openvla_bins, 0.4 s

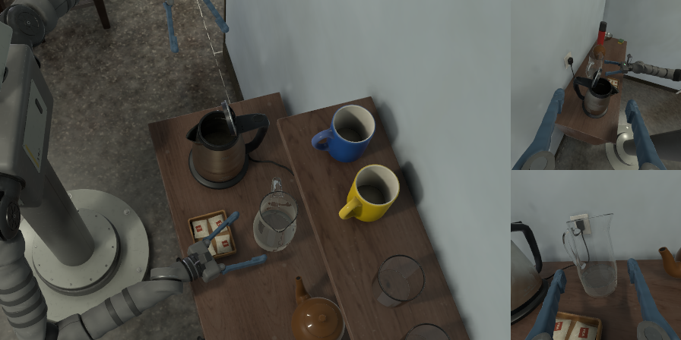R -18 181 1862, 83 -41 37, 53 80 -30, 124. L -141 -334 1759, 35 90 27, -89 40 -21, 124. Camera 1903, 5 -38 -92

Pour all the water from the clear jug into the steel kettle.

159 113 148 128 129 130 255 128 128 128 128 128 128 255
